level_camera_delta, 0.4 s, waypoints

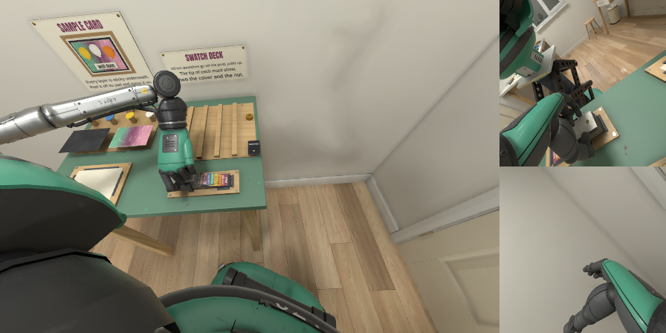R 284 -12 269, -48 4 88, 87 -11 48, 96, tips 15 -12 123, 21 106 124, 4 106 125, -13 107 122, -28 104 102. L -206 399 245, -4 100 -1, -3 1 100, 19, tips 17 -23 107, 17 -69 108, 6 -45 64, -10 -42 57, -22 -41 52. Base. Head 23 47. Camera 1244, -5 82 56, 100 7 0

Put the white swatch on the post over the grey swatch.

R500500500i500500500r500500500 L500505500500500500485t500498498i500505498m500500501r501501500l501501500 B500500500
